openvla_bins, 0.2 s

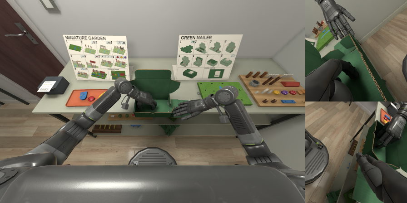R 229 89 593, 14 56 82, -98 -5 20, 29, tips 56 104 74, 27 144 97, 5 151 106, -16 144 99, -40 123 84. L -38 40 649, 0 54 84, -100 -1 0, 61, tips 16 -9 125, 23 -84 125, 7 -86 125, -10 -41 66, -21 -39 60. Base. Head 0 55. Camera 1382, 0 -55 -84

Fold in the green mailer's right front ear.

122 108 135 127 128 112 76 128 128 128 128 128 128 128 128 128 127 129 127 128 128 129 128 128 128 128 128 128 164 128 128 127 128 126 128 128 128 128 128 128 128 128 128 128 128 128 128 128 128
